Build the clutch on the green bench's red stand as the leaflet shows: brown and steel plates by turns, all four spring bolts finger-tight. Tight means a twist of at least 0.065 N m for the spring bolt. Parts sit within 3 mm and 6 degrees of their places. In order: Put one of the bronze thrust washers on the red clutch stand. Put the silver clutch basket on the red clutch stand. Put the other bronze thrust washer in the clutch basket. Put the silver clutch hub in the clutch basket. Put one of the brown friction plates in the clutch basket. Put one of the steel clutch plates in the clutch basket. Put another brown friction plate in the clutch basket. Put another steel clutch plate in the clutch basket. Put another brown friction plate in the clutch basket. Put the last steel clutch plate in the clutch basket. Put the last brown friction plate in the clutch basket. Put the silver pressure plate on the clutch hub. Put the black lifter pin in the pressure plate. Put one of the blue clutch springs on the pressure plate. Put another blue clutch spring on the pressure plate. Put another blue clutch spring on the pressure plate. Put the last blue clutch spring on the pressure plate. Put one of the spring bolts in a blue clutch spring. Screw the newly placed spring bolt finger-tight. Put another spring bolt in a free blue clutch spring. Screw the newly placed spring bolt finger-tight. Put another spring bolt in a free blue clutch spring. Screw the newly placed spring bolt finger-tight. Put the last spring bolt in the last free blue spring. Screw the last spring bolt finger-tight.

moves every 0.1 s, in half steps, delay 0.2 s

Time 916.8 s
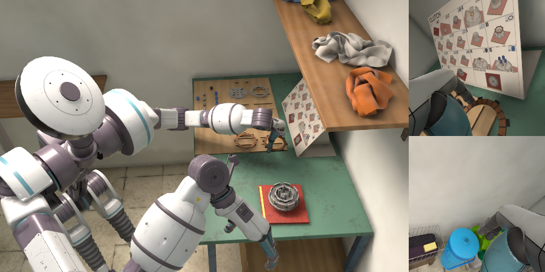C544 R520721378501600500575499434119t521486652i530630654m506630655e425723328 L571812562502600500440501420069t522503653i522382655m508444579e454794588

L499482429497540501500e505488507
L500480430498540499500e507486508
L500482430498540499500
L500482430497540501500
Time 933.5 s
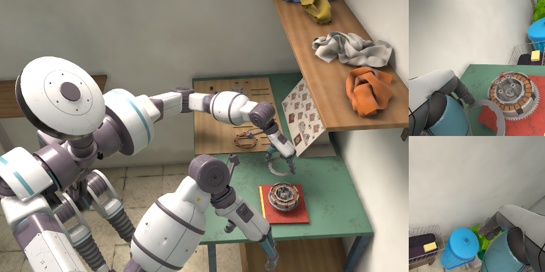C544 R520721378501600500575499434119t521486652i530630654m506630655e425723328 L569800513503600502420502560069t521502654i521381656m508444578e463773600

L503514420498508499500
L501524437
L501532460
L501534480
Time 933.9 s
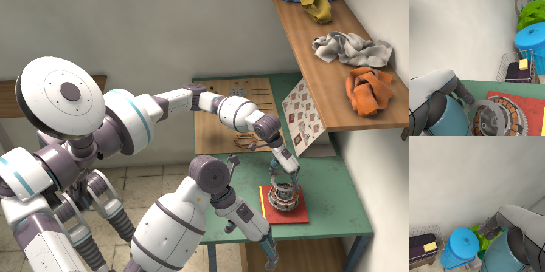C544 R520721378501600500575499434119t521486652i530630654m506630655e425723328 L569801493503600502426501567069t521502654i521381656m508444578e476768596

L501530494
L500520500
L500510500
hold
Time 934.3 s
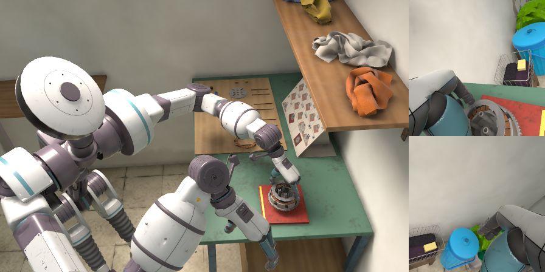C544 R520721378501600500575499434119t521486652i530630654m506630655e425723328 L569808488503600502426501568069t521502654i521381656m508444578e479768594

hold
hold
hold
L501500503497502501500
L501502503496504503500
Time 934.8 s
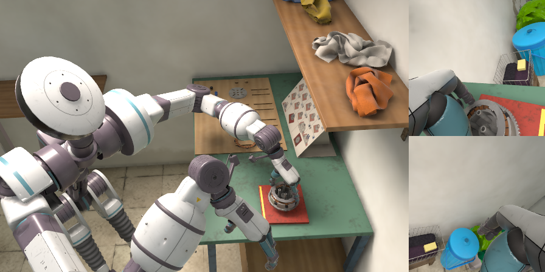C544 R520721378501600500575499434119t521486652i530630654m506630655e425723328 L569809488503600501426502568069t521502654i521381656m508444578e478768594

hold
L500500500499500502500
hold
hold
